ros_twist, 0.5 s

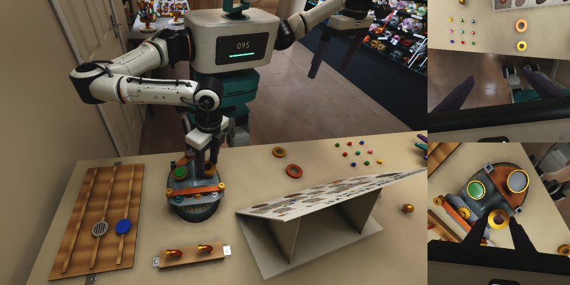R 421 -233 109, 0 0 -100, -51 86 0, 54. L 330 241 314, 0 0 -100, 0 -100 0, 128. Base. Camera 791 -383 610, -65 29 -70, 38 93 4

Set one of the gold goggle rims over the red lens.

right_twist: {linear: {x: -0.001, y: 0.001, z: -0.006}, angular: {x: 0.00, y: 0.00, z: -0.35}}
right_gripper: {position: 0.047}
left_twist: {linear: {x: 0.000, y: 0.000, z: 0.000}, angular: {x: 0.00, y: 0.00, z: 0.00}}
left_gripper: {position: 0.128}
cmd_vel: {linear: {x: 0.000, y: 0.000}, angular: {z: 0.000}}
